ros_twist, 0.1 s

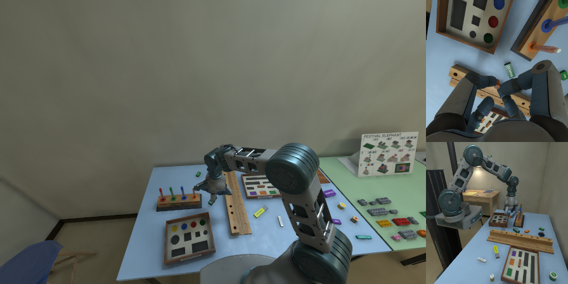R 434 115 908, 0 0 -100, 96 -28 0, 8, tips 0 -14 157, 21 0 124, 0 14 158, -21 0 125. Base. Camera 27 157 1570, 79 -6 -61, -8 -100 0

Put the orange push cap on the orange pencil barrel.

twist: {linear: {x: 0.096, y: 0.188, z: 0.069}, angular: {x: -0.01, y: 0.01, z: -0.50}}
gripper: {position: 0.000}
thumb: {thumb_x: 0.000, thumb_y: 0.000, thumb_z: 0.000}
index: {index_x: 0.000, index_y: 0.000, index_z: 0.000}
middle: {middle_x: 0.000, middle_y: 0.000, middle_z: 0.000}
ring: {ring_x: 0.000, ring_y: 0.000, ring_z: 0.000}
cmd_vel: {linear: {x: 0.000, y: 0.000}, angular: {z: 0.00}}
